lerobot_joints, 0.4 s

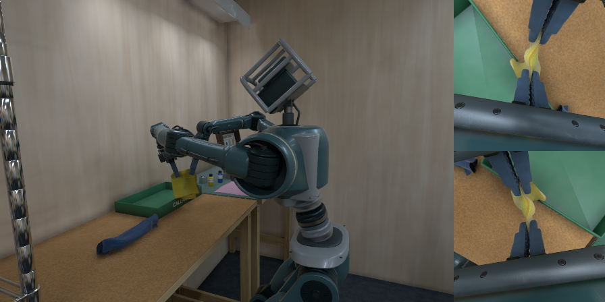R joints 114 40 -106 105 -80 67 19, 487 -109 165, 24 22 -95, 71 -71 2, 4. L joints 100 -7 -96 36 -60 95 87, 535 -63 161, -24 -22 -95, -68 74 0, 4. Torso joints 350. Base. Camera -174 912 434, 42 -89 -14, -90 -43 -2
{"right_j1.pos": 113.6, "right_j2.pos": 39.5, "right_j3.pos": -105.7, "right_j4.pos": 105.5, "right_j5.pos": -79.7, "right_j6.pos": 67.4, "right_j7.pos": 19.4, "right_grip.pos": 3, "left_j1.pos": 99.6, "left_j2.pos": -6.8, "left_j3.pos": -95.6, "left_j4.pos": 36.3, "left_j5.pos": -60.1, "left_j6.pos": 94.8, "left_j7.pos": 87.0, "left_grip.pos": 3, "t1.pos": 350.3, "forward.pos": 0.0, "left.pos": 0.0, "turn_left.pos": 0.0}

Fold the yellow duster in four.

{"right_j1.pos": 106.0, "right_j2.pos": 30.7, "right_j3.pos": -101.2, "right_j4.pos": 80.3, "right_j5.pos": -74.0, "right_j6.pos": 68.7, "right_j7.pos": -30.0, "right_grip.pos": 0, "left_j1.pos": 101.4, "left_j2.pos": 3.0, "left_j3.pos": -98.1, "left_j4.pos": 47.2, "left_j5.pos": -63.4, "left_j6.pos": 78.1, "left_j7.pos": 114.8, "left_grip.pos": 5, "t1.pos": 349.6, "forward.pos": 0.1, "left.pos": 0.2, "turn_left.pos": 0.0}
